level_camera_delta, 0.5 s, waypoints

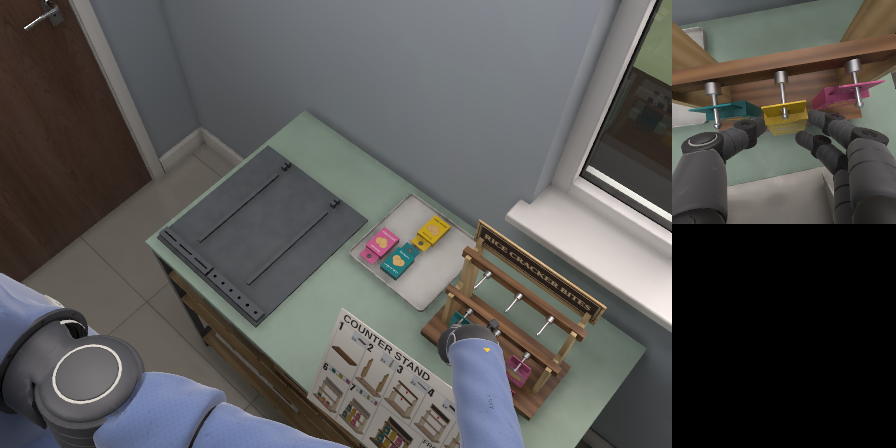R 261 1475 570, 31 90 30, 57 8 -82, 43, tips 0 -34 177, 15 38 179, -15 27 177. Base. Camera 1620, -4 85 53, 100 4 0

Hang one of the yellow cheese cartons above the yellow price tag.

R500502500500500500485t500506498i500490498m500500500 B500500500
